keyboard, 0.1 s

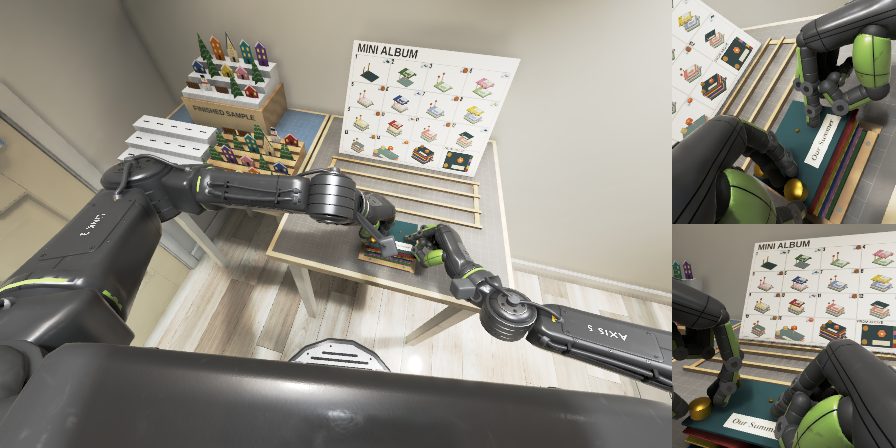R 164 485 274, -61 66 44, 25 -37 90, 0, tips 21 44 80, 17 50 125, 6 44 74, -10 40 66, -22 39 60. L 83 473 281, 0 100 -1, -76 0 -65, 20, tips 15 -30 124, 24 -65 125, 6 -64 125, -10 -40 61, -21 -40 55. Base. Head 5 57. Camera 548, 0 83 55, 100 0 0

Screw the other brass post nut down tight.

R> d1 L> d1 x5 thumb 1 2 -1
